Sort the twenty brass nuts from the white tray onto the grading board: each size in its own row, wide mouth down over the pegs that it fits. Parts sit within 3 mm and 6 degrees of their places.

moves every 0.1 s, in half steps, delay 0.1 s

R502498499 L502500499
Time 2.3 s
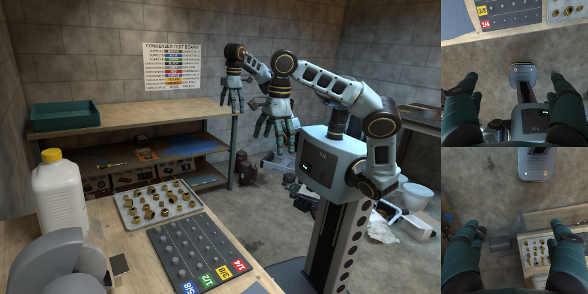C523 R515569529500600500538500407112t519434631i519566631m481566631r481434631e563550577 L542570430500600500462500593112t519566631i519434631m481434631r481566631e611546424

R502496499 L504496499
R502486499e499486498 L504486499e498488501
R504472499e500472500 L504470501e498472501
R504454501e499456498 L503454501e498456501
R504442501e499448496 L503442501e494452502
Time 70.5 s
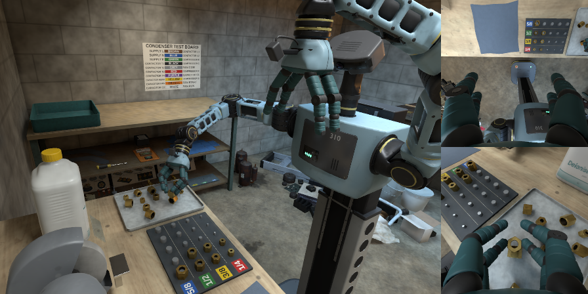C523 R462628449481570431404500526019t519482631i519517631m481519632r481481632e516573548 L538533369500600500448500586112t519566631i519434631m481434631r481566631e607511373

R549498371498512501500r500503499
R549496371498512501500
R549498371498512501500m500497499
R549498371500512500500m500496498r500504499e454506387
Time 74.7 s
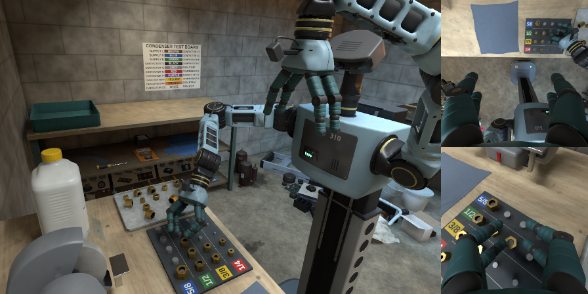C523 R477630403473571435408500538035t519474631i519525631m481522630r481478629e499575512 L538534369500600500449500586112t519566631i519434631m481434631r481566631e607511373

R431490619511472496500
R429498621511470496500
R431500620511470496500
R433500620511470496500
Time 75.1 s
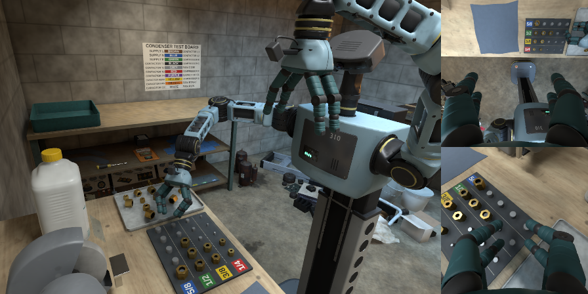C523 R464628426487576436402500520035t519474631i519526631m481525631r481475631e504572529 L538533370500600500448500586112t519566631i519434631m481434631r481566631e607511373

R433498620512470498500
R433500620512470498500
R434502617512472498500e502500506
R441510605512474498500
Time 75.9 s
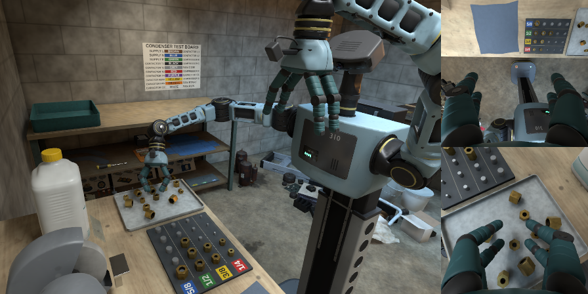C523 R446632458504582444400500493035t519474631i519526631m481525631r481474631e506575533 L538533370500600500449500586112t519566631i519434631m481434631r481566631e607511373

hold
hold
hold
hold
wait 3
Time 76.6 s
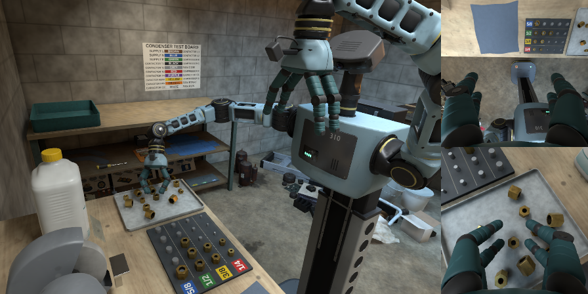C523 R446634458504583444400501493035t519474631i519526631m481525631r481474631e506575533 L538533370500600500449500586112t519566631i519434631m481434631r481566631e607511373

hold
R504516499500498500500t500505500i500495500m500495500r500506500
R506532498500496500500
R506530498t500505500i500495500
Rt500505500i500495500m500495500r500506500
R504502499501498502500t500503500i500498500m500498500r500502500
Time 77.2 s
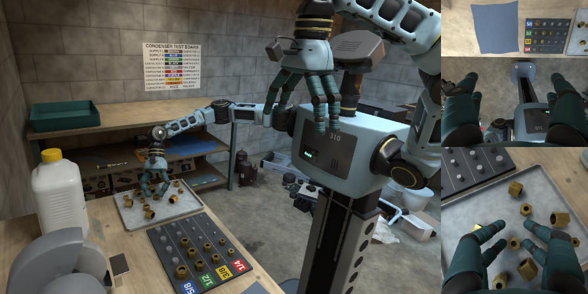C523 R446638458506583444400501491025t519479631i519521631m481521631r481480631e505577532 L538533369500600500448500586112t519566631i519434631m481434631r481566631e607511373

Rt500507498i500489497m500489497r500512496
Rt500515494i500476490m500476490r500525489
R504494499500500500500t500519491i500470485m500470485r500531484
R505472496t500512494i500481490m500474487r500526487
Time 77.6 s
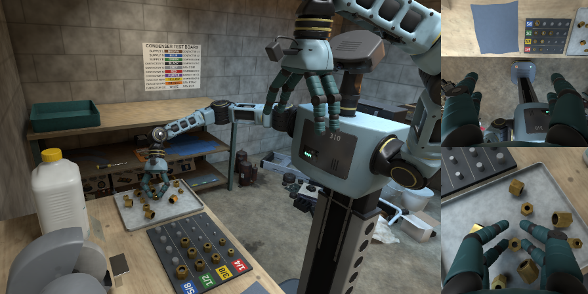C523 R446638458505583444400500491000t519490628i519507627m481517631r481484630e505577532 L538533370500600500448500586112t519566631i519434631m481434631r481566631e607511373

R511448488500504500500t500491505i500513506m500500501r500499501
R534440462500512500500t500490505i500514506r500498501
R560452431500522500500t500491504m500499501
R582470407500530500500t500496501e503480510
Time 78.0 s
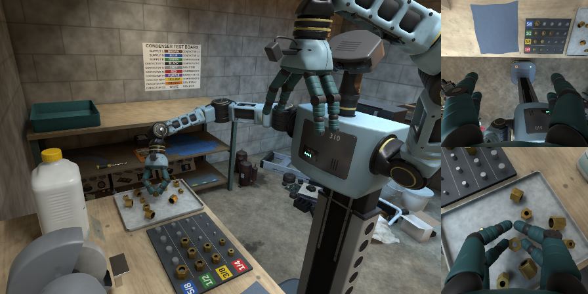C523 R449631455503583444400500495011t519485631i519512630m481519632r481482631e506574534 L538533370500600500449500586112t519566631i519434631m481434631r481566631e607511373

R589486396500532500500e496482495
R592494393498534501500t500501500i500501500m500497499e490482480
R592498393497534499500m500497499r500502500
R594496393497534499500r500502499
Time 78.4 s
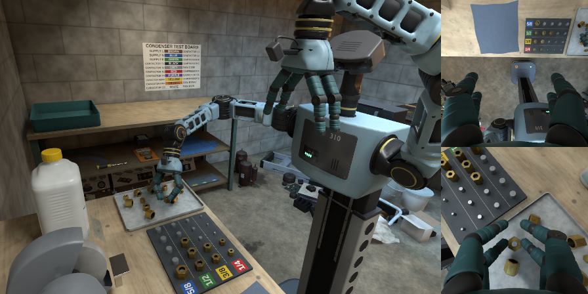C523 R463629437492583445401500514017t519483631i519517631m481518632r481482632e505570532 L538533369500600500448500586112t519566631i519434631m481434631r481566631e607511373

R595496395499534498500m500497499r500503499
R594496393500534500500
R593500395500534500500r500504499
R582506407498530501500m500497499
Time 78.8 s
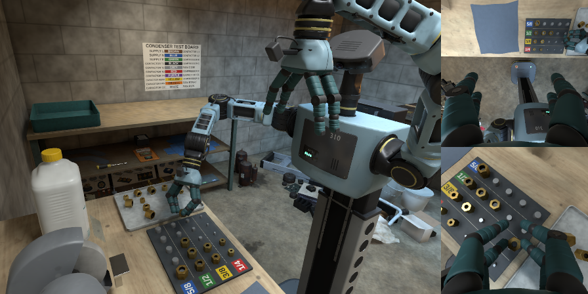C523 R479628418481583448406500534017t519484631i519517631m481517632r481482632e500569519 L538533369500600500449500586112t519566631i519434631m481434631r481566631e607511373

R568512422498526501500e484500411
R547520449498518501500m500496498r500504499e492502433
R528522474
R512516492r500505498
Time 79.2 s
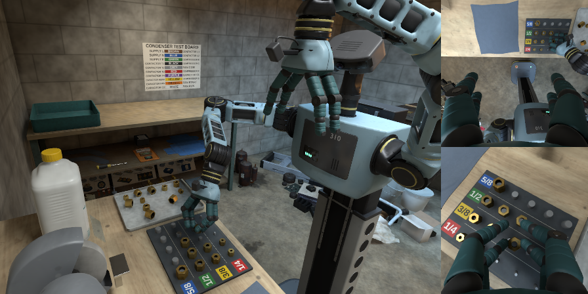C523 R490631406474583451412500547017t519484631i519517631m481517631r481482632e498569507 L538534369500600500448500586112t519566631i519434631m481434631r481566631e607511373

hold
hold
hold
Rm500495499r500505499
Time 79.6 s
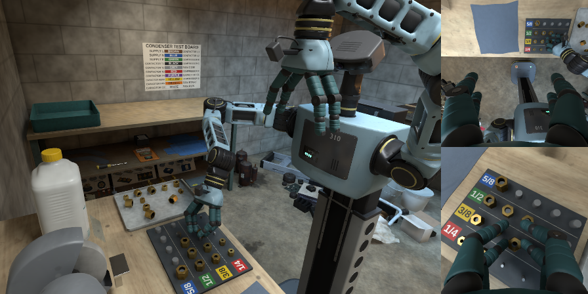C523 R490633405473583451412500548017t519484631i519517631m481517631r481483631e498569506 L538533369500600500449500586112t519566631i519434631m481434631r481566631e607512373

hold
hold
R501500502
Rm500494498r500506498
R501500502
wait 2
R503500501r500506498
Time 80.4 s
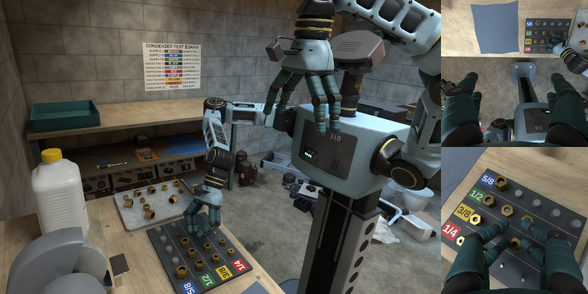C523 R490633405473583451412500548017t519484631i519517631m481517631r481483631e498570506 L538533369500600500449500586112t519566631i519434631m481434631r481566631e607512373

R501502502m500494498
R500506500500498500500
R500510500m500493498
R502512499r500507498
R503512501
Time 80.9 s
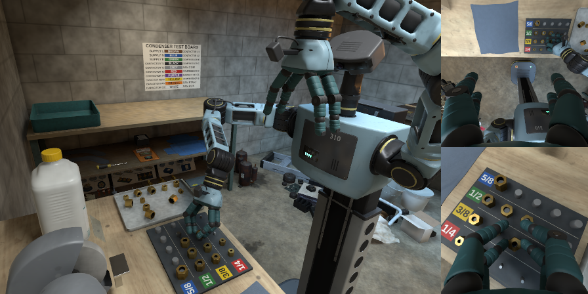C523 R490634405474583451412500547017t519484631i519517631m481517631r481483631e498570506 L538533369500600500449500586112t519566631i519434631m481434631r481566631e607512373

R503512501
R503512501
hold
Rm500493498
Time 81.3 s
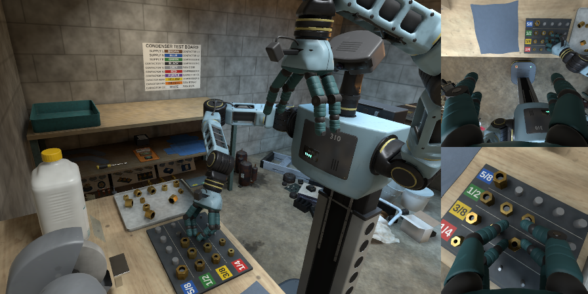C523 R490637405474583451412500547017t519484631i519517631m481517631r481483631e498571506 L538533369500600500449500586112t519566631i519434631m481434631r481566631e607512373

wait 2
Rt500493500i500507500m500500499r500500498
R503494501t500491500i500508500m500503499r500497498
R503474501m500504499r500496498
R498452507m500505499r500495499
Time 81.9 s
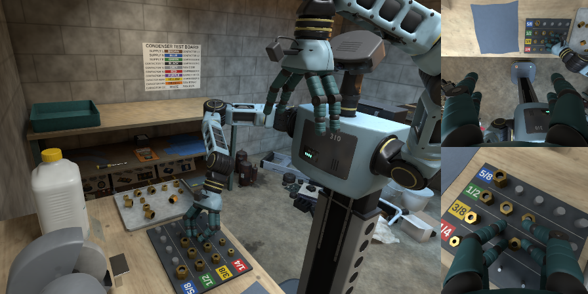C523 R490636405474583451412500547029t519477631i519522631m481519631r481481630e498571506 L538534369500600500448500586112t519566631i519434631m481434631r481566631e607512373

R480450538498506501500i500502500m500505500r500495501
R460462573498512501500m500504501
R442480602496518501500m500503501r500497502
R434490615497520503500r500498501
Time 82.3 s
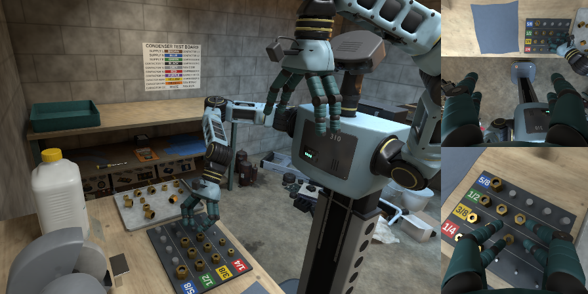C523 R486629413472582451414500551034t519475631i519525631m481524631r481476630e500569517 L538534369500600500449500586112t519566631i519434631m481434631r481566631e607512373

R431496620497520503500e535504604
R433500620497520503500e542500598
R433500620497520503500
R434500617497520503500
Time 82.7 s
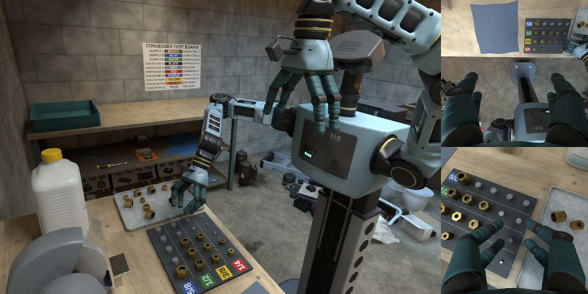C523 R473628433465581452420501560034t519475631i519525631m481525631r481475631e507569535 L538533369500600500448500586112t519566631i519434631m481434631r481566631e607511373

R433500620497520503500
R433500620497522505500
R433500620497522505500
R434498617499520504500
